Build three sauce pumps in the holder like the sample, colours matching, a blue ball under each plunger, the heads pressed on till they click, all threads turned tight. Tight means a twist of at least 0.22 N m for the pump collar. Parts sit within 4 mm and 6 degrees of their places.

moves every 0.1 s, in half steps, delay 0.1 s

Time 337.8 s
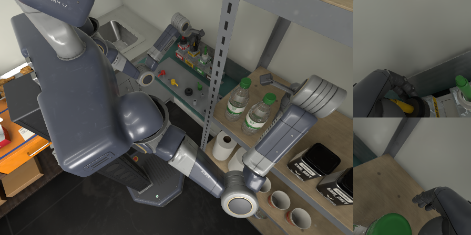C560 R575627327500600500558500581096t515488623i521606624m504606625r487607622l472604602e528630263 L509675466500600499447499415036t521480624i523429625m505429625r490457556l478458551e441665406

L496498498501518498500
L496498498501520498500t486466488
L496498498500518500500
L496498498500512500500
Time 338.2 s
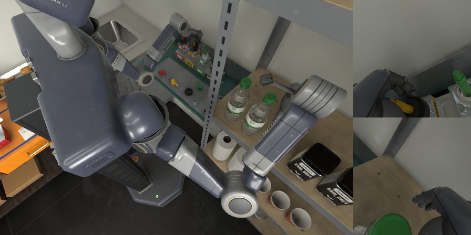C560 R575627328500600500558500581096t515488623i521606624m504606625r487607622l472604602e528630263 L509675466501600500439500421036t521479624i523428625m505429625r490457556l478458551e440665406

hold
hold
hold
Lt485466487i499518495m501514495
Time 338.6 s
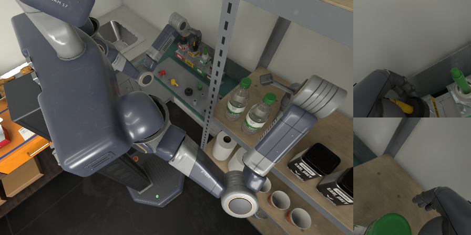C560 R575627327500600500558500581096t515488623i521606624m504606625r487607622l472604602e528630263 L509675466501600500438500422036t521479624i523428625m505429625r490457556l478458551e440665406

hold
hold
hold
hold
